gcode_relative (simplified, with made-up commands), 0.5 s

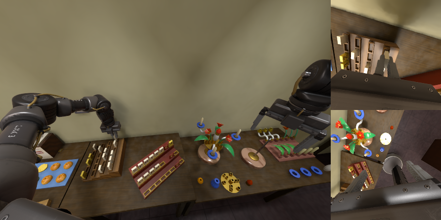R 451 -290 467, 0 0 -100, -59 -80 0, 110. L 537 476 143, 0 0 -100, 36 -93 0, 10. Camera 135 20 773, 76 17 -62, 22 -97 0

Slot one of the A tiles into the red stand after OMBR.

T2 G91 G1 X-15.5 Y-68.4 Z47.0 A-0.1 B0.0 C-8.3 S0.2
